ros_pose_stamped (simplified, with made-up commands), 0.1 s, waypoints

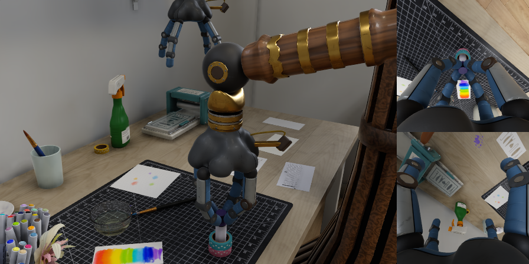R 521 -7 1038, 0 0 -100, 0 100 0, 195, tips 0 -110 179, 109 0 179, 0 109 179, -109 0 179. L 167 435 841, 0 0 -100, -99 16 0, 14, tips 0 16 179, 16 0 178, 0 -18 179, -18 0 179. Camera -100 965 1251, 48 -79 -38, -85 -52 1
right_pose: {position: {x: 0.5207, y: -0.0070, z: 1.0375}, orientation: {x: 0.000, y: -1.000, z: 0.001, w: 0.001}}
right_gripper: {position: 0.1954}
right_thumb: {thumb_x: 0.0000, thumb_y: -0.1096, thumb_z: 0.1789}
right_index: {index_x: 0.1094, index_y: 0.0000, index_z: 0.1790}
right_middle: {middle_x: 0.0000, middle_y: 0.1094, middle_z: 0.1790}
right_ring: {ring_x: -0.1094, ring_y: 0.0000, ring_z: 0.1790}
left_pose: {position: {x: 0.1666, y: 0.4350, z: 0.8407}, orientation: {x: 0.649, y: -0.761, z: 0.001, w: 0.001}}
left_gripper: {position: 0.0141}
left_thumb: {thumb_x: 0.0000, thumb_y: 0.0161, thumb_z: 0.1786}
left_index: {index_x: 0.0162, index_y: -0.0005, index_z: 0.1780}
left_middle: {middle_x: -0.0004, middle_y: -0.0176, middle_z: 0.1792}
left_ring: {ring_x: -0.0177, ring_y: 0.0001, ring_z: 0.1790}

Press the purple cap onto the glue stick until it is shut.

right_pose: {position: {x: 0.5203, y: -0.0074, z: 1.0377}, orientation: {x: 0.000, y: -1.000, z: 0.001, w: 0.001}}
left_pose: {position: {x: 0.1665, y: 0.4344, z: 0.8327}, orientation: {x: 0.649, y: -0.761, z: 0.000, w: 0.000}}
left_gripper: {position: 0.0002}
left_thumb: {thumb_x: -0.0010, thumb_y: -0.0009, thumb_z: 0.1687}
left_index: {index_x: -0.0059, index_y: 0.0011, index_z: 0.1640}
left_middle: {middle_x: -0.0001, middle_y: 0.0103, middle_z: 0.1618}
left_ring: {ring_x: 0.0092, ring_y: -0.0010, ring_z: 0.1620}
